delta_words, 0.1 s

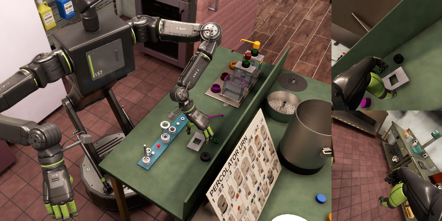R -280 802 384, 0 100 -1, 30 -1 -95, 50, tips 15 14 124, 21 79 125, 4 80 125, -12 80 122, -27 82 109. L 136 1016 803, 1 100 0, -87 1 50, 73, tips 15 -3 125, 24 -91 126, 7 -91 126, -10 -40 66, -21 -39 60. Base. Camera 1066, -1 73 69, 100 1 0

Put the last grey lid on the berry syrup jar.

R right 0 tipaway 0 open 1t500501500i500500500m500500500r500501500l500500500 L down 3 close 1t500499500i500500500m500500500r500500500l500500500 B500500500
